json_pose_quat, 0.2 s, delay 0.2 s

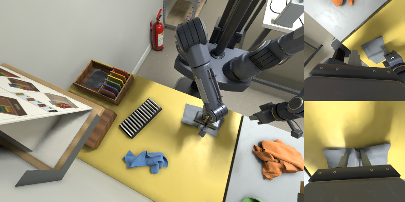R 450 58 17, -1 -1 -100, -2 -100 1, 37. L 360 244 143, -10 -18 -98, 71 -70 6, 0. Base. Camera 740 -70 801, -36 -21 -91, -43 90 -4
{"right": {"position": [0.450, 0.058, 0.017], "rotation": [0.003, 1.000, -0.010, -0.004], "gripper": 0.037}, "left": {"position": [0.360, 0.244, 0.143], "rotation": [0.065, 0.919, 0.381, -0.081], "gripper": 0.000}, "base": [0.000, 0.000, 0.000]}

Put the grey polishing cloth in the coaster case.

{"right": {"position": [0.423, 0.053, 0.018], "rotation": [0.002, 1.000, -0.010, -0.004], "gripper": 0.038}}
